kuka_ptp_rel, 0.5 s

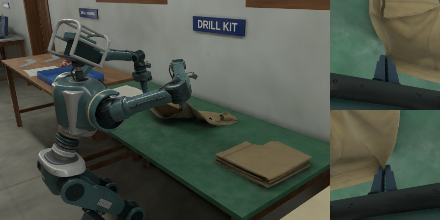R joints 116 48 -100 103 -76 90 -127, 465 -207 950, 13 3 -99, 3 -100 -2, 4. L joints 116 33 -98 104 107 -87 81, 444 97 953, 13 -4 -99, 19 -98 7, 3. Torso joints 252. Base. Camera -541 -1436 1519, 55 76 -35, 80 -60 -4

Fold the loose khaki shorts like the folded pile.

R: PTP_REL {A1 4.48, A2 -0.92, A3 4.14, A4 -4.21, A5 1.08, A6 3.23, A7 -1.50}
R: GRIP(0.0)
L: PTP_REL {A1 4.78, A2 -0.73, A3 3.28, A4 -5.68, A5 1.51, A6 -2.36, A7 -5.71}
L: GRIP(1.3)
